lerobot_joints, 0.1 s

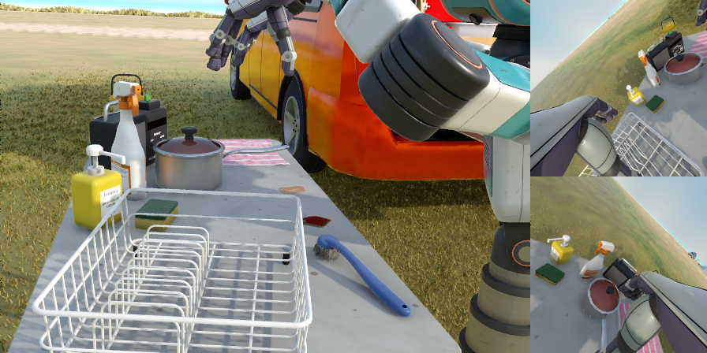R joints 113 38 -75 103 -108 93 -119, 585 -106 319, 0 0 -100, 100 0 0, 93, tips 15 -10 122, 21 103 119, 4 105 123, -13 105 119, -28 101 98. L joints 115 65 -66 118 85 -98 51, 483 257 355, 0 0 -100, -100 0 0, 93, tips 15 10 122, 21 -103 119, 4 -105 123, -13 -106 119, -28 -102 98. Torso joints 267. Camera 221 1053 445, 27 -91 -31, -95 -29 4
{"right_j1.pos": 112.6, "right_j2.pos": 38.3, "right_j3.pos": -75.5, "right_j4.pos": 102.6, "right_j5.pos": -107.7, "right_j6.pos": 93.5, "right_j7.pos": -118.5, "right_grip.pos": 100, "right_thumb_x.pos": 14.8, "right_thumb_y.pos": -9.7, "right_thumb_z.pos": 122.0, "right_index_x.pos": 21.3, "right_index_y.pos": 103.4, "right_index_z.pos": 119.1, "right_middle_x.pos": 3.9, "right_middle_y.pos": 105.1, "right_middle_z.pos": 122.9, "right_ring_x.pos": -12.6, "right_ring_y.pos": 105.4, "right_ring_z.pos": 119.5, "right_little_x.pos": -28.4, "right_little_y.pos": 101.5, "right_little_z.pos": 98.4, "left_j1.pos": 115.2, "left_j2.pos": 65.3, "left_j3.pos": -66.5, "left_j4.pos": 118.2, "left_j5.pos": 84.7, "left_j6.pos": -98.0, "left_j7.pos": 50.8, "left_grip.pos": 100, "left_thumb_x.pos": 15.0, "left_thumb_y.pos": 9.7, "left_thumb_z.pos": 122.0, "left_index_x.pos": 21.2, "left_index_y.pos": -103.4, "left_index_z.pos": 119.1, "left_middle_x.pos": 4.0, "left_middle_y.pos": -104.9, "left_middle_z.pos": 122.9, "left_ring_x.pos": -12.5, "left_ring_y.pos": -105.6, "left_ring_z.pos": 119.4, "left_little_x.pos": -28.3, "left_little_y.pos": -101.5, "left_little_z.pos": 98.4, "t1.pos": 266.8}

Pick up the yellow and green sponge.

{"right_j1.pos": 110.7, "right_j2.pos": 38.0, "right_j3.pos": -74.9, "right_j4.pos": 102.2, "right_j5.pos": -108.6, "right_j6.pos": 93.6, "right_j7.pos": -118.9, "right_grip.pos": 100, "right_thumb_x.pos": 14.8, "right_thumb_y.pos": -9.7, "right_thumb_z.pos": 122.0, "right_index_x.pos": 21.3, "right_index_y.pos": 103.4, "right_index_z.pos": 119.1, "right_middle_x.pos": 3.9, "right_middle_y.pos": 105.1, "right_middle_z.pos": 122.9, "right_ring_x.pos": -12.6, "right_ring_y.pos": 105.3, "right_ring_z.pos": 119.5, "right_little_x.pos": -28.4, "right_little_y.pos": 101.5, "right_little_z.pos": 98.4, "left_j1.pos": 112.6, "left_j2.pos": 66.2, "left_j3.pos": -67.3, "left_j4.pos": 119.5, "left_j5.pos": 83.3, "left_j6.pos": -96.1, "left_j7.pos": 51.2, "left_grip.pos": 100, "left_thumb_x.pos": 15.0, "left_thumb_y.pos": 9.7, "left_thumb_z.pos": 122.0, "left_index_x.pos": 21.2, "left_index_y.pos": -103.4, "left_index_z.pos": 119.1, "left_middle_x.pos": 4.0, "left_middle_y.pos": -104.9, "left_middle_z.pos": 122.9, "left_ring_x.pos": -12.5, "left_ring_y.pos": -105.6, "left_ring_z.pos": 119.4, "left_little_x.pos": -28.3, "left_little_y.pos": -101.5, "left_little_z.pos": 98.4, "t1.pos": 282.0}
